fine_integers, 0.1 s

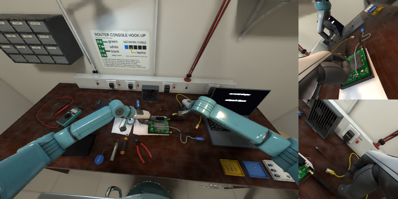R 529 -182 840, 2 0 -100, 100 2 2, 10, tips 15 29 124, 15 64 125, 6 44 74. L 467 43 797, 5 -13 -99, -35 93 -14, 0, tips 33 -78 95, 29 -110 122, 5 -40 64. Base. Head 3 47. Camera 155 5 1343, 68 4 -73, 6 -100 0
52852,-18189,84016,21923,22294,245,981,1516,2912,12439,1525,6414,12499,585,4371,7396,46738,4337,79675,-5548,30586,-2144,0,3252,-7794,9456,2908,-10970,12191,536,-4028,6380,0,0,0,602,8147

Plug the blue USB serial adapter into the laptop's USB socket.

52855,-18189,84011,21923,22295,244,956,1504,2926,12437,1540,6386,12492,570,4380,7378,47568,4056,82113,-5540,30593,-2147,0,3331,-7811,9431,2908,-10973,12091,536,-4030,6370,3,21,1,577,8148
